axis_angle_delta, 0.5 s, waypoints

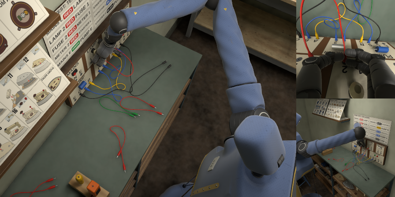R 840 -414 256, 33 -3 -94, 10 99 1, 1, tips 0 -15 161, 15 6 160, -15 11 160. Base. Camera 353 367 1489, 12 -47 -87, -92 -37 7

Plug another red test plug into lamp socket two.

position: 0.9 0.2 0.6; rotation: -0.16 -0.99 0.05 2.4; gripper: 0.0; thumb: 0.0 2.2 -1.6; index: 0.0 -1.5 -0.9; middle: 0.0 -1.5 -0.9
base: 0.0 0.0 0.0
